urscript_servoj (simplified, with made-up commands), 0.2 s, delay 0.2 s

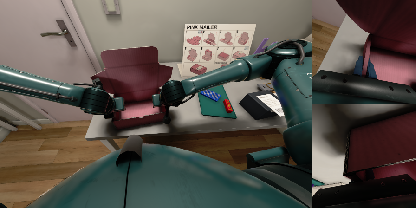R joints 94 36 -109 126 -131 76 -82, 437 -105 24, 54 2 -84, -2 100 1, 10. L joints 114 29 -128 129 55 -65 111, 430 115 38, 54 1 -84, 2 -100 0, 10. Torso joints 295. Base. Head -10 49. Camera 102 -14 419, 64 -12 -76, -18 -98 0
right: servoj([1.6391, 0.6347, -1.9084, 2.2070, -2.2886, 1.3297, -1.4252])
right: rq_move(233)
left: servoj([1.9904, 0.5094, -2.2273, 2.2493, 0.9673, -1.1353, 1.9419])
left: rq_move(233)
set_torso([0.295])
set_base([0.000, 0.000, 0.0000])
set_head([-0.1822, 0.8625])

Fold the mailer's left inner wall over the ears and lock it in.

right: servoj([1.6240, 0.6319, -1.9222, 2.1889, -2.3082, 1.3247, -1.4185])
right: rq_move(234)
left: servoj([1.8771, 0.4834, -2.2186, 2.2131, 0.8788, -1.2051, 1.9458])
left: rq_move(236)
set_torso([0.293])
set_base([0.000, 0.000, -0.0006])
